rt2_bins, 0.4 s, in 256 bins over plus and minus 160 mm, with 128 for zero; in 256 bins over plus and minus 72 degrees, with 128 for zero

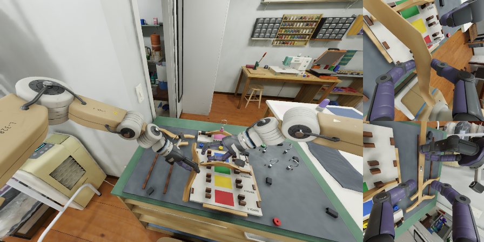R 420 -32 228, -1 70 -71, 0 71 70, 26, tips 0 -21 146, 0 21 147. L 372 18 181, 0 -71 -71, -38 -65 65, 23, tips 0 19 145, 0 -20 145. Base. Head 11 38. Camera 102 17 652, 77 15 -62, 19 -98 0

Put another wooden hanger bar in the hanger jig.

0 128 139 111 128 129 127 203 128 128 128 128 128 128 128 128 128 128 128 128 238 128 128 128 128 128 128 128 128 128 128 128
